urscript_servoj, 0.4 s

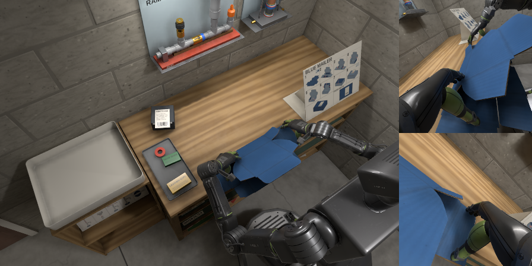R joints 9 40 -25 120 17 -74 38, 436 -233 794, 4 -1 -100, 100 1 4, 96, tips 15 -15 121, 21 106 124, 4 105 125, -13 107 122, -28 103 103. L joints 21 21 -8 93 71 -90 -38, 434 142 821, -21 -29 -93, -47 87 -16, 96, tips 15 12 123, 21 -107 124, 4 -108 125, -13 -107 122, -28 -104 102. Torso joints 407. Base. Camera 98 551 1990, 43 -28 -86, -53 -85 0
servoj([0.1487, 0.7049, -0.4413, 2.0907, 0.3006, -1.2858, 0.6701]) # right
rq_move(0) # right
set_thumb([0.015, -0.015, 0.121]) # right
set_index([0.021, 0.106, 0.124]) # right
set_middle([0.004, 0.105, 0.125]) # right
set_ring([-0.013, 0.107, 0.122]) # right
set_little([-0.028, 0.103, 0.103]) # right
servoj([0.3643, 0.3700, -0.1457, 1.6255, 1.2332, -1.5789, -0.6635]) # left
rq_move(0) # left
set_thumb([0.015, 0.012, 0.123]) # left
set_index([0.021, -0.107, 0.124]) # left
set_middle([0.004, -0.108, 0.125]) # left
set_ring([-0.013, -0.107, 0.122]) # left
set_little([-0.028, -0.104, 0.102]) # left
set_torso([0.407])
set_base([0.000, 0.000, 0.0000])

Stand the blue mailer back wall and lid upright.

servoj([0.1372, 0.6936, -0.4550, 2.0600, 0.2976, -1.2800, 0.6732]) # right
rq_move(14) # right
set_thumb([0.019, -0.009, 0.123]) # right
set_middle([0.004, 0.091, 0.128]) # right
set_ring([-0.012, 0.107, 0.122]) # right
set_little([-0.028, 0.104, 0.102]) # right
servoj([0.3763, 0.3649, -0.2044, 1.5908, 1.1778, -1.6021, -0.6490]) # left
rq_move(19) # left
set_index([0.021, -0.091, 0.128]) # left
set_middle([0.004, -0.102, 0.126]) # left
set_torso([0.406])
set_base([0.000, 0.000, 0.0004])
